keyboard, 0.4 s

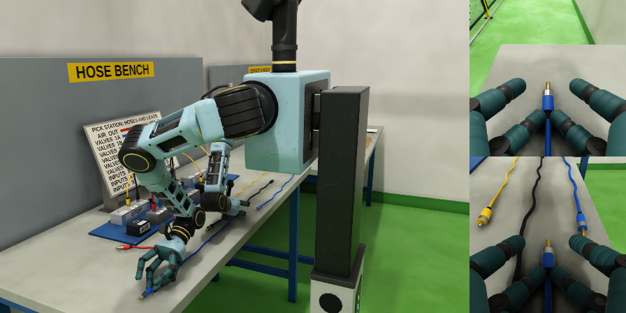R 4 545 1311, 39 44 81, 90 0 -43, 40, tips 19 -29 131, 19 28 131, -19 10 132, -19 -9 132. L -227 545 834, -39 44 -81, -90 0 44, 40, tips 19 28 131, 19 -28 131, -19 -9 132, -19 10 133. Base. Camera 574, -1 25 97, 100 2 0

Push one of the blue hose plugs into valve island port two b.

R> d3 r16 w5 k18 j9 L> a3 r16 s5 i19 l9
